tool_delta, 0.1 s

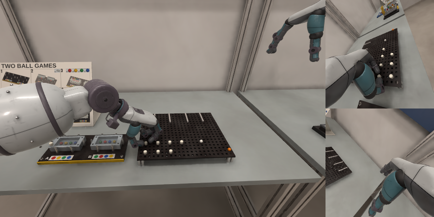R 455 108 565, 0 100 0, -39 0 92, 119, tips 21 -14 152, 30 130 154, 6 130 155. L -64 411 426, 0 100 0, -86 0 -51, 6, tips 24 -39 133, 26 -77 135, 9 -54 93. Base. Head -23 31. Camera 1246, 0 52 86, 100 0 0

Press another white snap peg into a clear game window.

R500500500t500500500 L500500500500500500497t500497500i500504500m500500500 B500500500
